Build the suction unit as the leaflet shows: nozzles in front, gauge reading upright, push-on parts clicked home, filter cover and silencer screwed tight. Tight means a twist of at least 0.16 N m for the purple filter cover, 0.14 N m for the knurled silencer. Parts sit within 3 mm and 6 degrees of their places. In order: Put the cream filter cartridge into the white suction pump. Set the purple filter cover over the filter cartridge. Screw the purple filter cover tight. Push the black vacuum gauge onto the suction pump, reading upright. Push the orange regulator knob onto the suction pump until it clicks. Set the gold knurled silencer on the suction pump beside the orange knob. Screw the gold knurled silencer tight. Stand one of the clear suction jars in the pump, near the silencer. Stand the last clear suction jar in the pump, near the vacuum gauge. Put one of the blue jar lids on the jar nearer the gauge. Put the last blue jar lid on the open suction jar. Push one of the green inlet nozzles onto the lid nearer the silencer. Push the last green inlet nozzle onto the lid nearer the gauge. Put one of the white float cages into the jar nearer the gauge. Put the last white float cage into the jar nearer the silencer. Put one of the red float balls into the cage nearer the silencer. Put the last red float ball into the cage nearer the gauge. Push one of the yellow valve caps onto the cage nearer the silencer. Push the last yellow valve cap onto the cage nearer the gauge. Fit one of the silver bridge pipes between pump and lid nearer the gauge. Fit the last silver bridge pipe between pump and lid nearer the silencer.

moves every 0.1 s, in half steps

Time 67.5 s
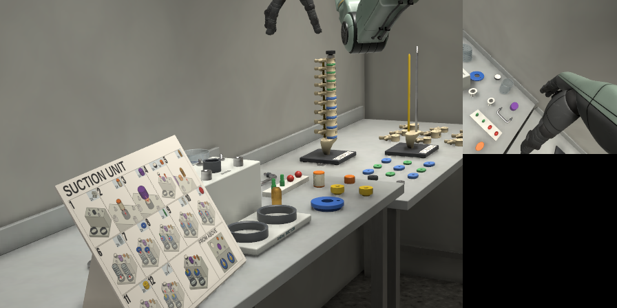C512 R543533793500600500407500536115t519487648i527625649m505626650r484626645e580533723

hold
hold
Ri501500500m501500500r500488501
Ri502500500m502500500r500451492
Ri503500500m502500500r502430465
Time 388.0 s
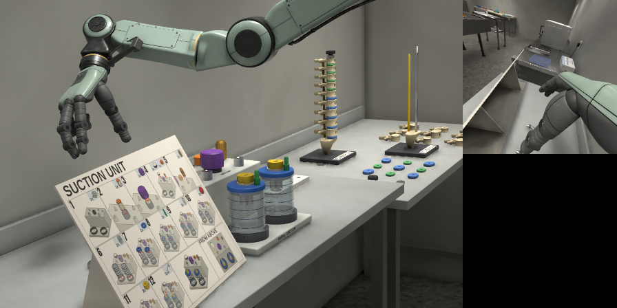C512 R431578638528594480443500418115t519487647i531625649m508626650r487548580e511532655

R500544500e500540500
R500540500e500540500
R500536500e500540500
R500536500e500540500
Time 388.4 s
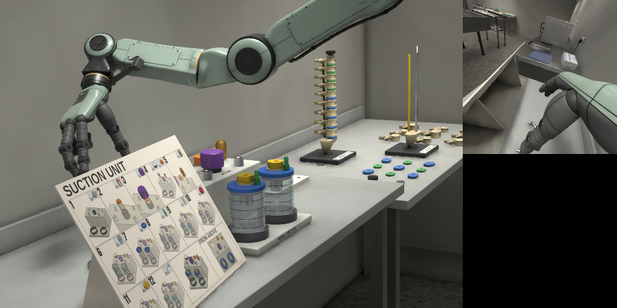C512 R431587638528594480443500418115t519487647i531625649m508626650r487548580e511540655

R500540500e500540500
R500540500e500540500
R500540500e500540500
R500540500e500540500
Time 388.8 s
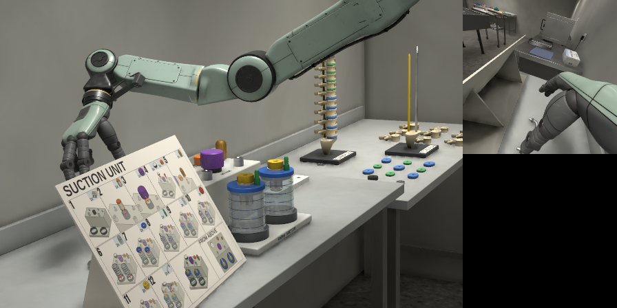C512 R431596638528594480443500418115t519487647i531625649m508626650r487548580e511549655

R500540500e500540500
R500538500e500542500
R500540500e500542500
R500540500e500542500
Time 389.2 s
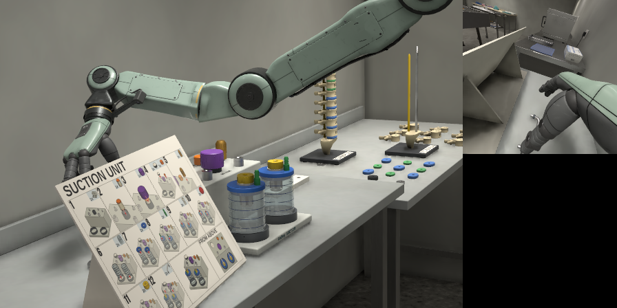C512 R431606638528594480443500418115t519487647i531625649m508626650r487548580e511559655

R500542500e500542500
R500542500e500542500
R500538500e500542500
R500530500e500542500
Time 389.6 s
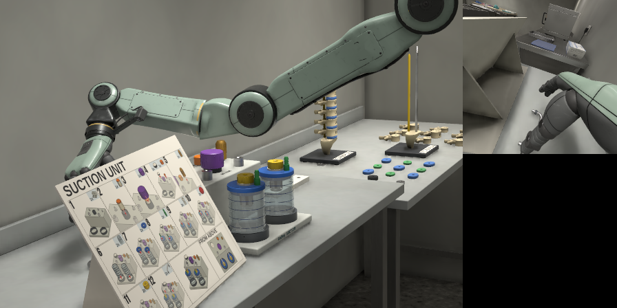C512 R431615638528594480443500418115t519487647i531625649m508626650r487548580e511568655

R500518500e500528500
hold
hold
R503502500
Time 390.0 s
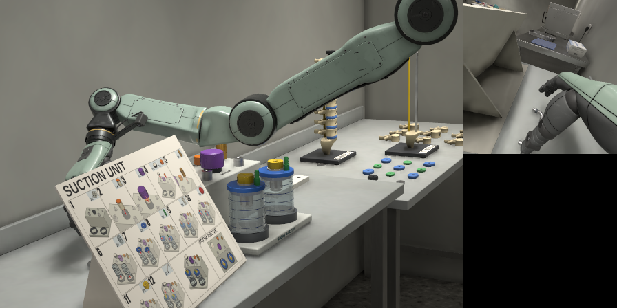C512 R431617638528594480443500418115t519487647i531625649m508626650r487548580e511571655

hold
hold
hold
Ri498500500m500494500
Ri495500500m498470495
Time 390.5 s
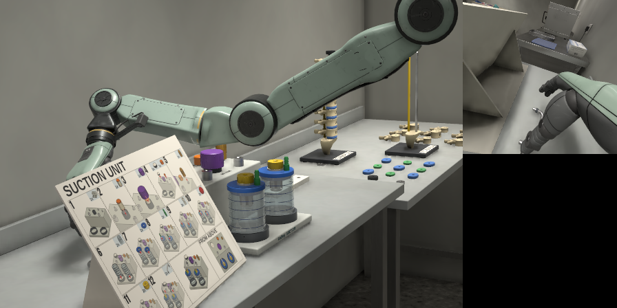C512 R431617638528594480443500418115t519487647i531625649m508626650r487548580e511572655

Ri491500499m498441474
Ri491500499m500438447
Rm502462453
hold
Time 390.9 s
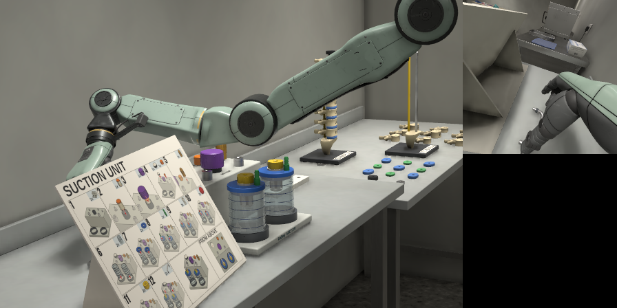C512 R431617638528594480443500418085t519487647i521625648m507557610r487548580e511572655

Rm501497492
Rm500499493
Rm500500494
hold
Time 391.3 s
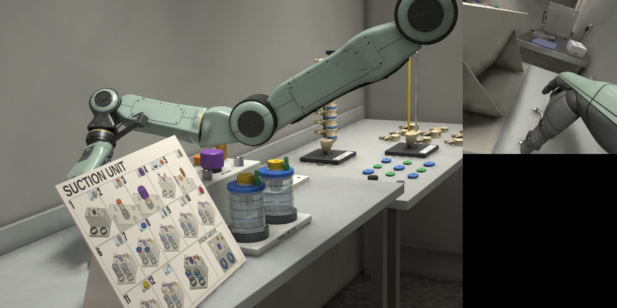C512 R431617638528594480443500418083t519487647i520625648m508552591r487548580e511572655

hold
hold
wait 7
R500520500
R500542500
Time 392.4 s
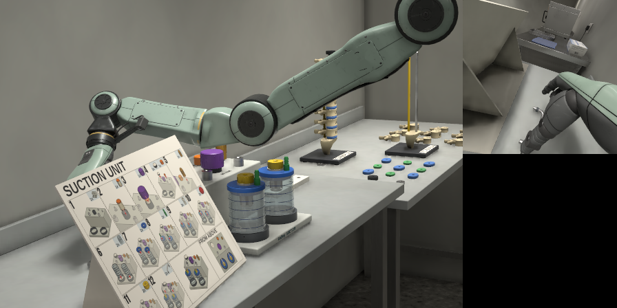C512 R431620638528594480443500418083t519487647i520625648m508552590r487548580e511572655

R501550502
R501548502502500499500
R501548502
R500546500
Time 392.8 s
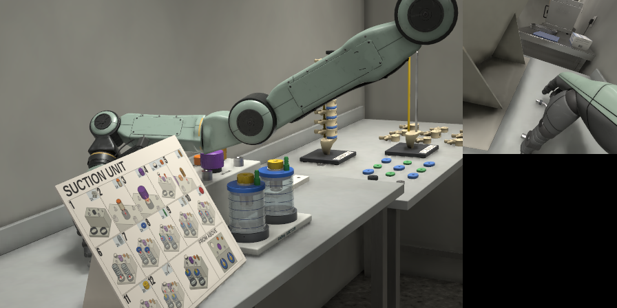C512 R431631638529594480443501418083t519487647i520625648m508552590r487548580e510571655

R500542500
R500536500
R500526500
R500516500
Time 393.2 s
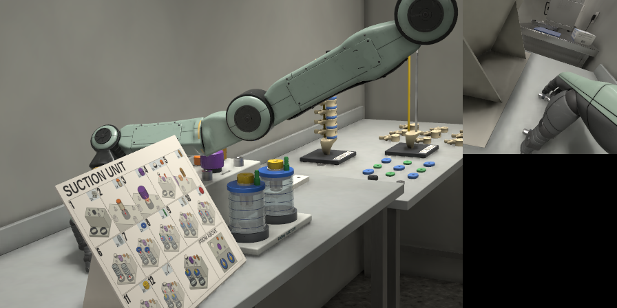C512 R431638638529594480443501418083t519487647i520625648m508552590r487548580e509569655

R497508500
hold
R500504500
Rt499501500i499500500
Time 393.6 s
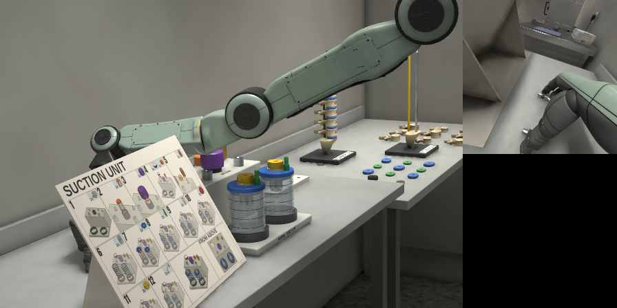C512 R431639638529594480443500418083t520486647i520625648m508552590r487548580e509568656

hold
hold
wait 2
Rt498502501
hold
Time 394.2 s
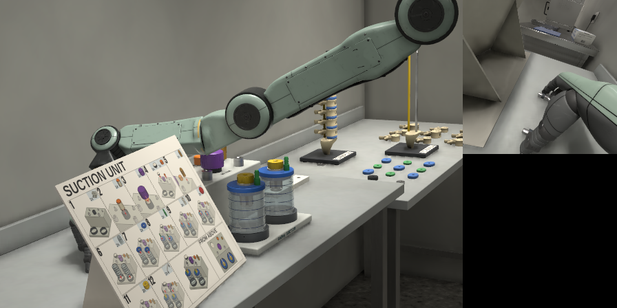C512 R431639638529594480443500418084t520486647i520625648m508552590r487548580e509568656

hold
hold
Rt498502500i498500499
hold
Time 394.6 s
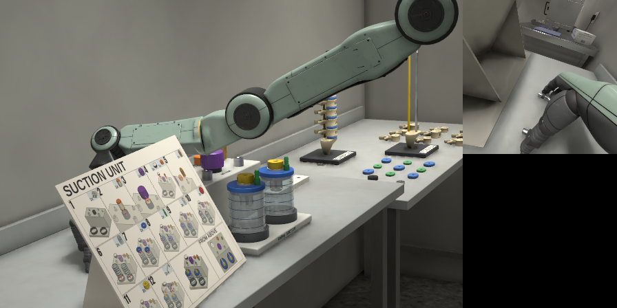C512 R431639638529594480443500418083t520487647i520625648m508552590r487548580e509568656

hold
Ri499497501
Ri499495502
Ri499493502
Ri500492502
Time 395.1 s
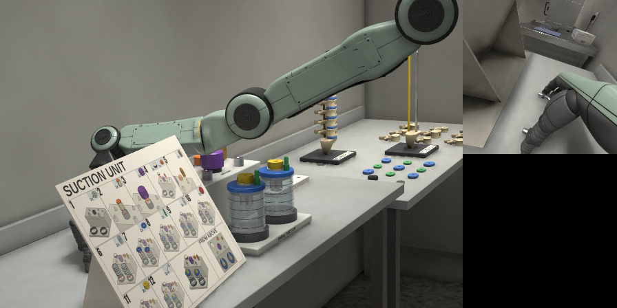C512 R431639638529594480443500418081t519487647i519624648m508552590r487548580e509568656

Ri500492502
Ri500492502
Rt499501500i500491502
Ri500490502
Ri500489503
Rt499501500i500489503
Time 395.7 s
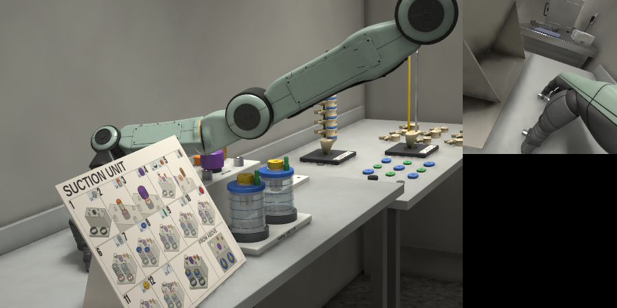C512 R431638638528594480443499418081t519486646i520620649m508552590r487548580e509568656

Rt500499499i501489502
Ri500488503
Rt501510504i500490502m500500499r500500499
Rt501520506i499487502m500500496r500500496
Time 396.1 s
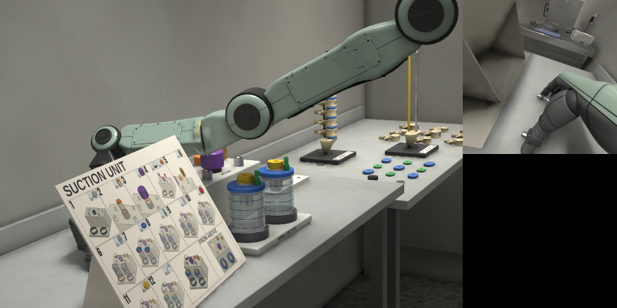C512 R431638638528594480443499418082t519484645i520617651m508552589r487548580e509568656

Rt501525507i500483502
Rt500520506i499488502m500500496r500500496
Rt500517505i500490502m500500496r500500497
Rt499516504m500500496r500500497
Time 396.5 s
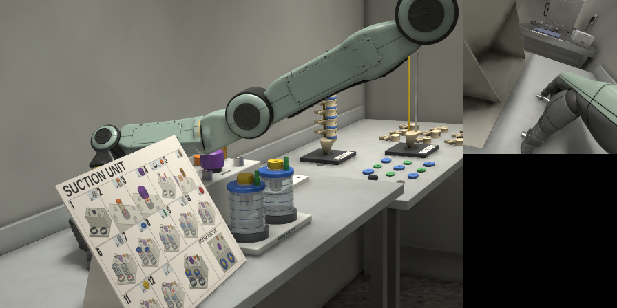C512 R431638638528594480443499418079t520486647i520617651m508552585r487548575e509568656

Rm500500496r500501497
hold
Rt500517505m500501498r500501498
R503500500
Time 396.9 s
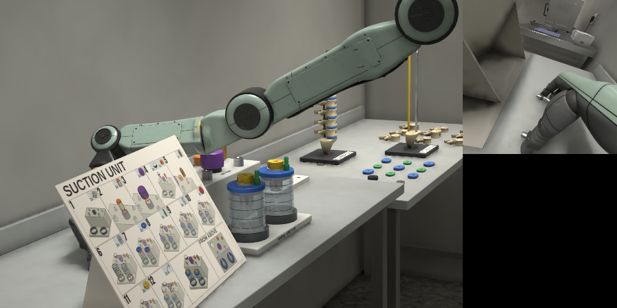C512 R431638638528594480443499418079t519487647i521617651m508553580r487549571e509568656

R503486500
R503474500t500518504i499489502m500500499r500501499
R500468500
R502478499t500513503i499493501
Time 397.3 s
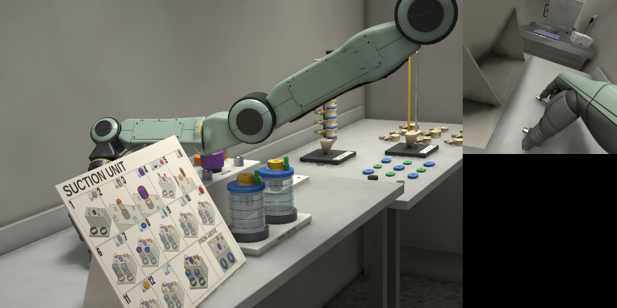C512 R431633639528594480443500418062t519499650i520605653m508553579r487550570e510571655

Ri500499500
Rt500502500i500501499
Rt500491497i499518496m500499511r500498510
Rt500493497i499516496
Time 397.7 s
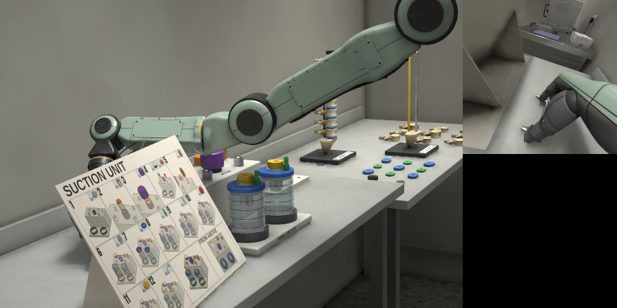C512 R431632638529594481443501418054t519503651i520600654m508553579r487550570e510571655

R500498500t500495498
R500500500t500502500
Rt500505500
Rt500502500i500505498
Rt500502500i500506498
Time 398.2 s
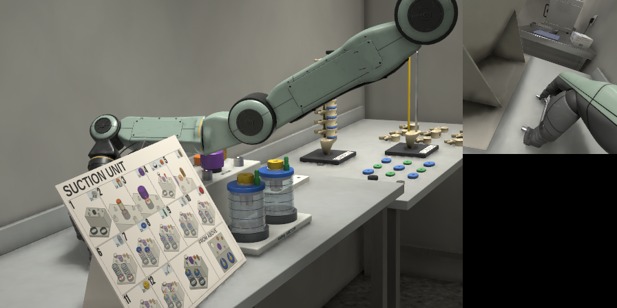C512 R431632638529594481443501418062t519500649i519611652m508552589r487548580e510571655

Rt501519501i501488501m500500498r500500498
Rt500499500i500508498m500500501r501500500
Rt500495499i500509497m500500501r500500501
Rr500500501
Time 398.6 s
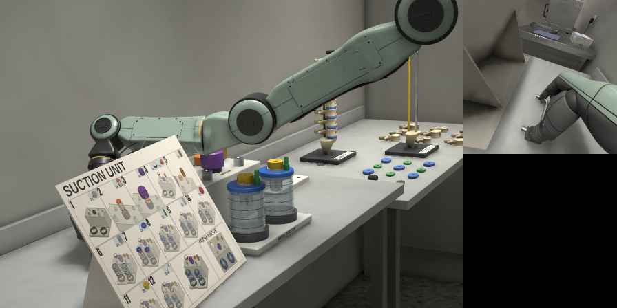C512 R431632638529594481443501418059t519504649i520611652m508552590r487548580e510571655

Ri500506498
Rt500499500i500505498
Ri500505498
Rt500513501i500497500m500500499r500500499
Rt501535499i501475502m500500496r500500497
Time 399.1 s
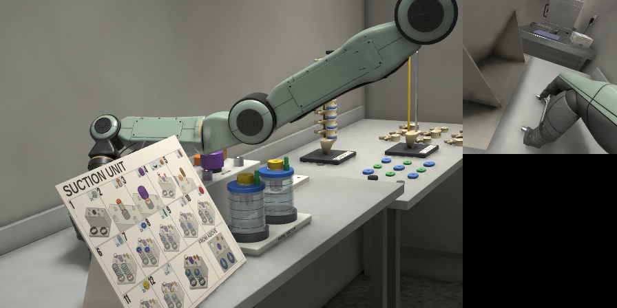C512 R431632638529594481443501418059t519502649i520610652m508552590r487548580e510571655

Rt500497500i500511498m500501500r499500500
Ri499517496m500500501r500500501
Ri499520496
Ri500503498
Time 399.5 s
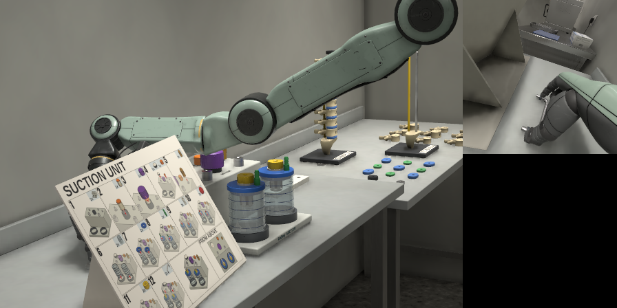C512 R431632638529594481443501418064t519502649i520616650m508552589r487548579e510571655

Ri500497499
Rt500510501i500490502
Rt501523500i501479502m500500498r500500498
R500500497t501514501i501488502
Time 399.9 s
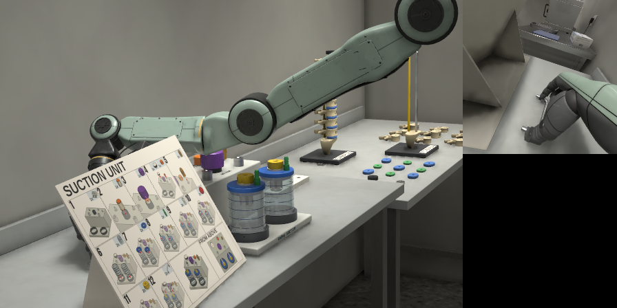C512 R431632638529594481443501418057t519505650i520609651m508552589r487548580e510571655

R499500493t500490501i500509500m500500499r500500499
R498502491t499472499i499525497m500500502r500500502
R499502493t500475497i500522496
R499500493i500511497
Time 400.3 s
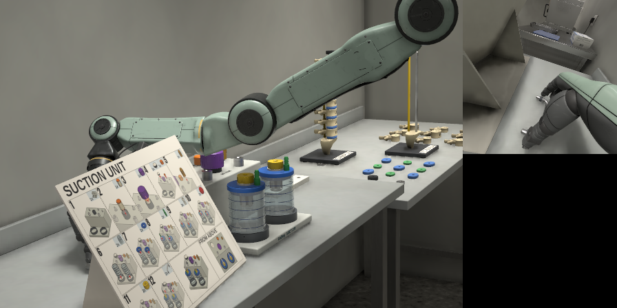C512 R431633637529594481443501418076t519492649i520621650m508552589r487548580e510571654

R499500493
R500500494
R502502496
R500502497t500499500
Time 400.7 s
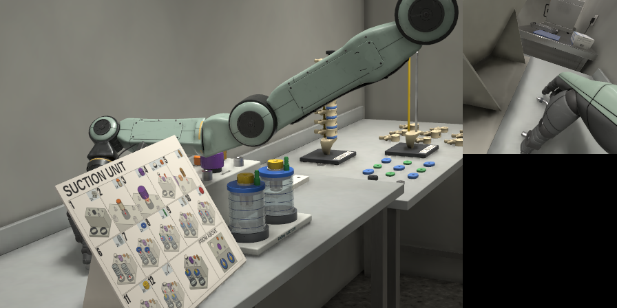C512 R431633636529594481443501418082t520488648i520625649m508552590r487548580e511572654

R499502498
R499514498
R500528500
R500528500
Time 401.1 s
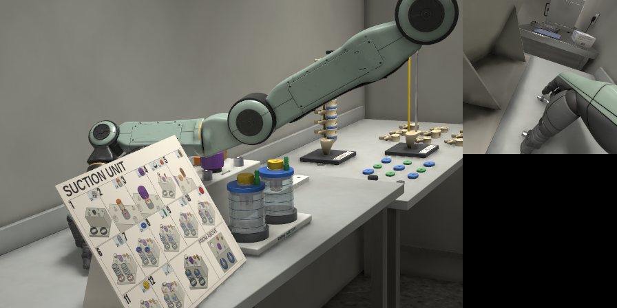C512 R431636635529594480443501418083t520487647i520625649m508552590r487548580e510570654

R500518500
R500508500
hold
R500502500
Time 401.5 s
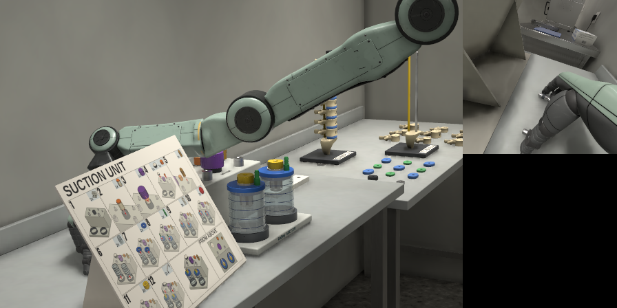C512 R431639635529594480443500418083t520487647i520625648m508552590r487548580e509570654

hold
Rt500503501i500499500
Rt499507501i499495501
hold
Ri499493502
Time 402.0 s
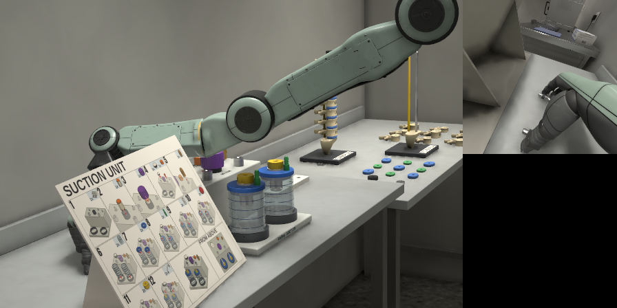C512 R431638635529594481443501418079t520490648i519623649m508552590r487548580e509569654

Rt499506502i500493502
Rt500513503i501486503m500500497r500500497
Rt500520504i501479504m500499496r500500496
Rt500522503i501478503
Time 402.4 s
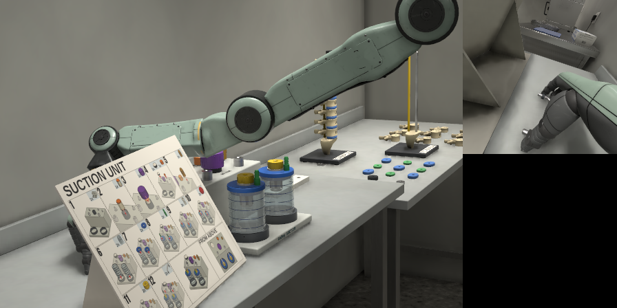C512 R431638635529594480443500418077t520491649i520621650m508552587r487549577e509569654

Rm500500496r500500496
Rm500500496
Rm500500496r500500497
Rm500500496r500501497
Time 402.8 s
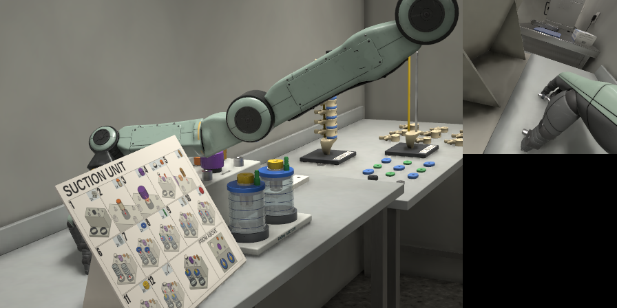C512 R430638635529594480443500418076t520491648i520620649m508552582r487549573e509569654

hold
Rm500500496r500501497
R503500500
R503496500m500501497r500501497
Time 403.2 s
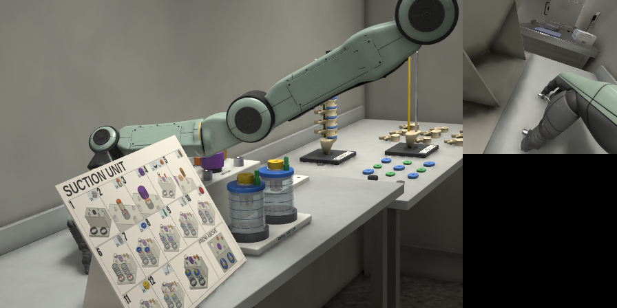C512 R431638635529594481443500418076t520491648i520620649m508552578r487550570e509570654

R500490500
R500486500
R500482500i500479503m500501499r499501499
R500482500
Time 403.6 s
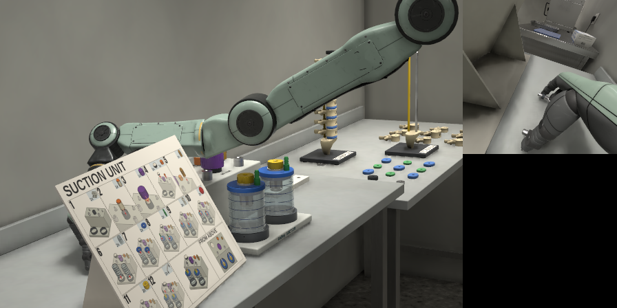C512 R431636635529594481443501418077t520491648i520620649m508553576r486551568e510571654

R500486500
hold
hold
R500486500
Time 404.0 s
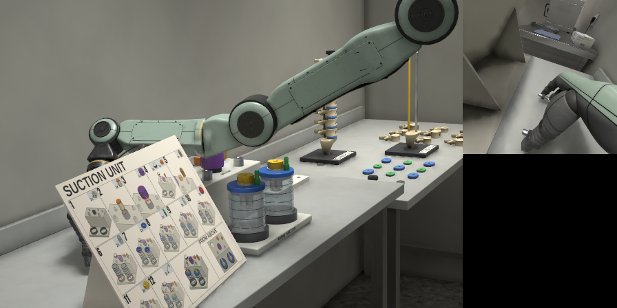C512 R431634635529594481443501418077t520491648i519620649m508554575r486551567e510572654

R500472500
R500460500
R500452500
R500456500
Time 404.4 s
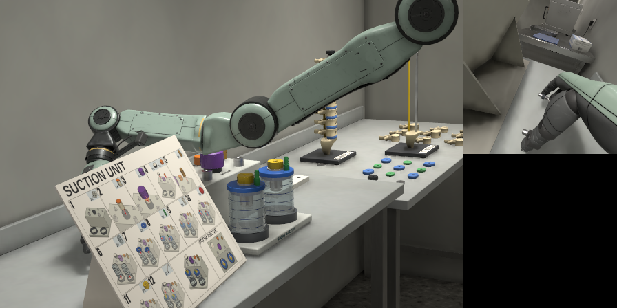C512 R431626635529594481443500418077t520491648i519620649m508554575r486551567e511573653

R500468500
R500484500
hold
hold
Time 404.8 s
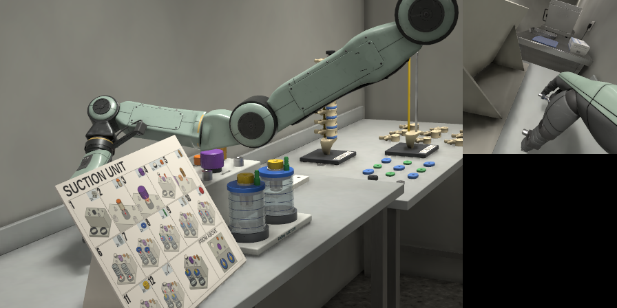C512 R431621635529594481443501418077t520491648i519620649m508554575r486551567e511572653

hold
R500492500e502496499
R500482500e502486499
R500470500e502474499
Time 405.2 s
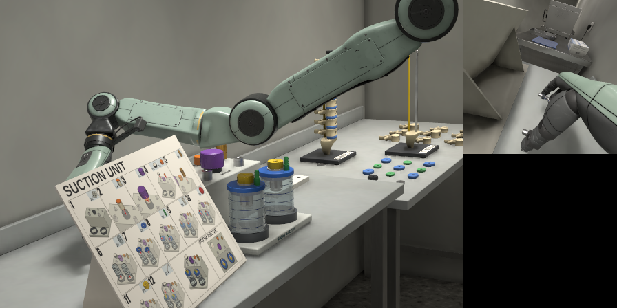C512 R431619635529594481443501418077t520491648i519620649m508554575r486551567e511571653

R502458499e502468499
R502454499e502464499
R500460500e502462499
R500464500e500462500
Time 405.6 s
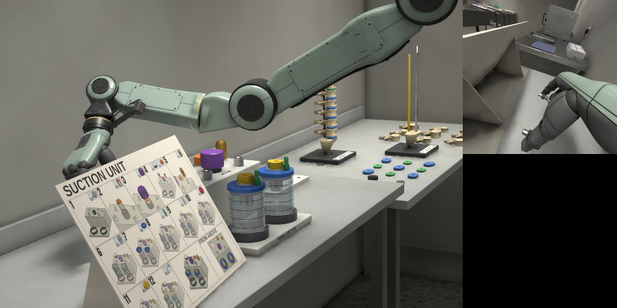C512 R431609635529594481443501418077t520491648i519620649m508554575r486551567e511563653

R500466500e502464499
R500466500e502464499
R500464500e502464499
R500462500e502464499
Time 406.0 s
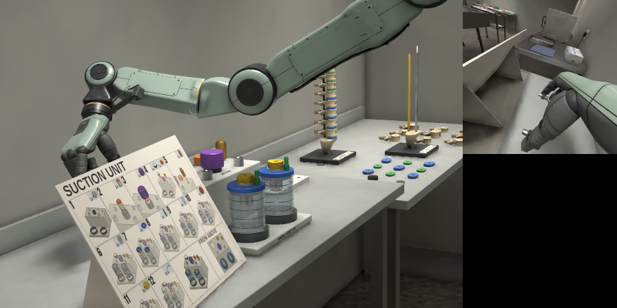C512 R431601635529594481443501418077t520491648i519620649m508554575r486551567e511555653

R500464500e503464500
R500464500e503464500
R500466500e503464500
R500464500e502464499
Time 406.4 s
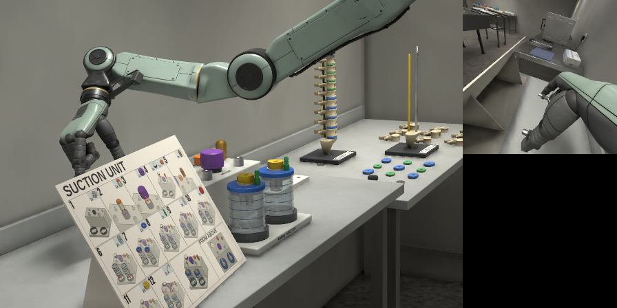C512 R431594635529594481443500418077t520491648i519620649m508554575r486551567e511547653

R500464500e503464500
R500464500e503464500
R500464500e503464500
R500464500e503464500
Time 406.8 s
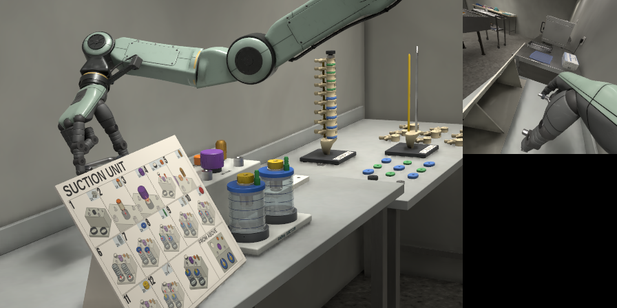C512 R431585635529594481443500418077t520491648i519620649m508554575r486551567e511539653

R500468500e503464500
R500480500e503468500
R500492500e504482502
hold
